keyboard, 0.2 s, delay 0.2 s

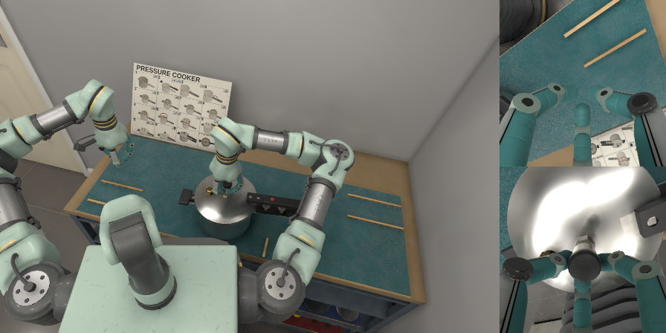R -25 783 564, -4 100 0, 46 1 -89, 13, tips 0 -18 146, 14 14 145, -6 3 141. L -357 750 638, 0 100 0, -96 0 27, 13, tips 0 15 147, 12 -7 146, -13 -8 147. Base. Camera 976, 5 76 64, 100 -7 0

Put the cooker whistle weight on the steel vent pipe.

R> x13 thumb 0 -28 18 index 23 27 23 middle -18 10 16
